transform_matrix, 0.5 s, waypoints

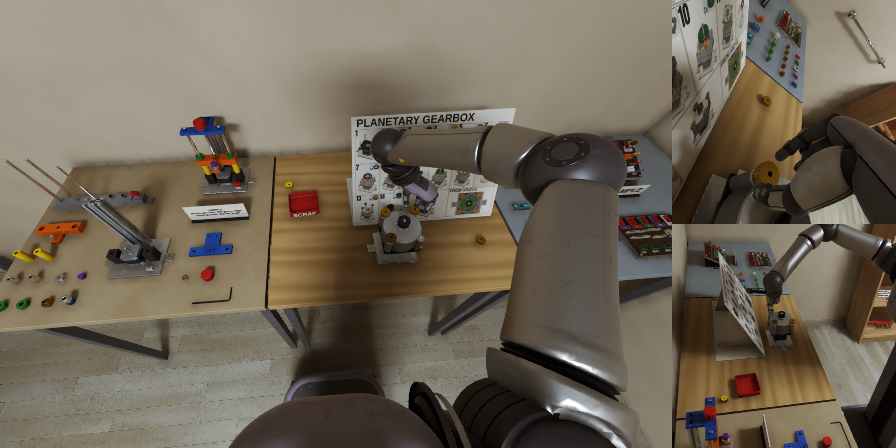R 512 -234 136, 0 0 -100, -35 -94 0, 17, tips 13 18 105, 13 60 105, 6 36 58, -8 35 51. Base. Camera 122 -6 669, 55 -4 -83, -7 -100 0
matrix: 0.937 -0.348 0.004 0.512 -0.348 -0.937 -0.003 -0.234 0.005 0.001 -1.000 0.136; gripper: 0.017; thumb: 0.013 0.018 0.105; index: 0.013 0.060 0.105; middle: 0.006 0.036 0.058; ring: -0.008 0.035 0.051
base: 0.000 0.000 0.000

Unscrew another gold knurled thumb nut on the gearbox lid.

matrix: -0.105 -0.994 -0.001 0.512 -0.994 0.105 -0.003 -0.232 0.003 0.001 -1.000 0.136; index: 0.013 0.059 0.106; middle: 0.005 0.037 0.062; ring: -0.008 0.034 0.056
